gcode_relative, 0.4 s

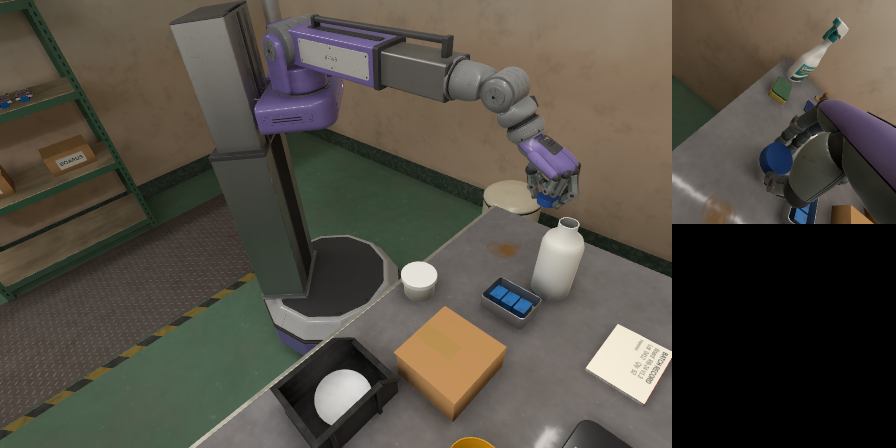R 603 -492 170, -1 0 -100, 75 -67 0, 30, tips 15 24 122, 23 70 123, 5 67 123, -8 28 66, -17 31 57. Camera 304 -1141 650, -16 77 -62, 99 9 -14

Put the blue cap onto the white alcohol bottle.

G91 G1 X4.1 Y-57.0 Z34.4 A0.2 B0.0 C33.1 S15.1
M100 (ring) 0.1 0.9 -2.0
